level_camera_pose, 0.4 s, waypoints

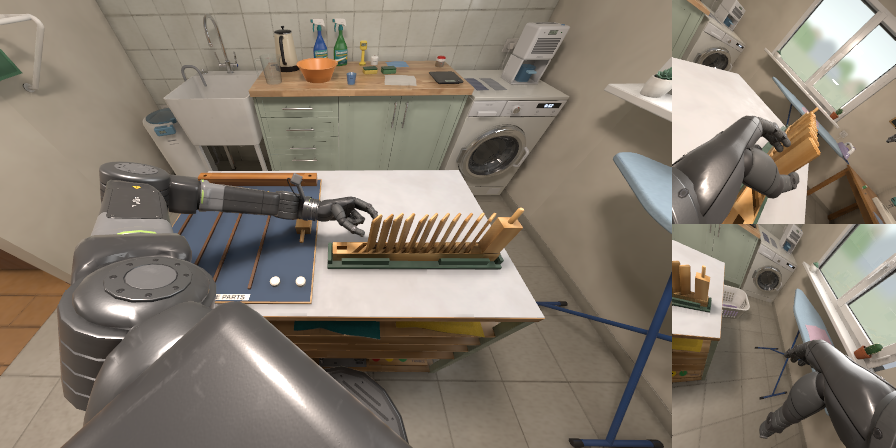R 541 218 -80, 0 100 0, 59 0 81, 96, tips 15 -12 123, 21 106 124, 4 106 125, -13 107 122, -28 104 102. L 74 432 370, 69 13 -71, -72 0 -70, 40, tips 15 -20 125, 24 -74 126, 7 -74 126, -10 -40 63, -22 -40 57. Base. Head 36 48. Camera 1412, -1 75 66, 100 1 0
R635555230500600500559500581096t500500500i500500500m500500500r500500500l500500500 L518608343569513429428500430040t500500500i500500500m500500500r500500500l500500500 B500500500 E500500

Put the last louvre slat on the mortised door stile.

L516607345569513429428500430040i500501500r500500503l500500502 E501500
